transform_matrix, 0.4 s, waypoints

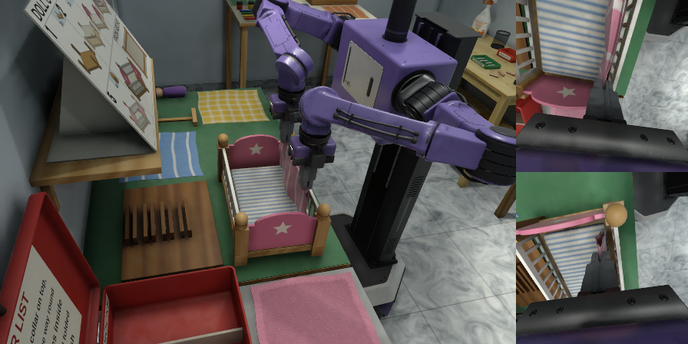R 382 94 183, 0 0 -100, -100 8 -1, 3. L 396 287 182, 0 0 -100, -100 7 0, 3. Base. Camera 734 933 793, -24 -73 -63, -96 27 5
right matrix: -0.076 -0.997 0.005 0.382 -0.997 0.076 -0.002 0.094 0.001 -0.005 -1.000 0.183; gripper: 0.003
left matrix: -0.069 -0.998 0.003 0.396 -0.998 0.069 0.000 0.287 0.000 -0.003 -1.000 0.182; gripper: 0.003
base: 0.000 0.000 0.000

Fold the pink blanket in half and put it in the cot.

right matrix: -0.076 -0.997 0.006 0.388 -0.997 0.076 -0.002 0.094 0.001 -0.006 -1.000 0.173; gripper: 0.000
left matrix: -0.073 -0.997 0.002 0.402 -0.997 0.073 0.000 0.287 -0.001 -0.002 -1.000 0.172; gripper: 0.005
